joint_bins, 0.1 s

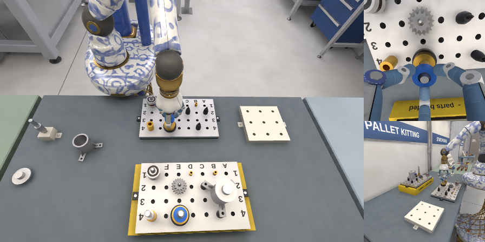R joints -80 37 -52 113 39 50 -47, 379 267 967, -1 0 -100, 58 82 -1, 32, tips 0 -23 146, 20 12 146, -21 13 146. Torso joints 593. Base. Camera 743 270 1525, -53 6 -85, 4 100 5

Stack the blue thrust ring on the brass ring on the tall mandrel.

128 133 129 128 134 126 124 31 128 128 128 128 128 128 128 128 128 128 128 128 128
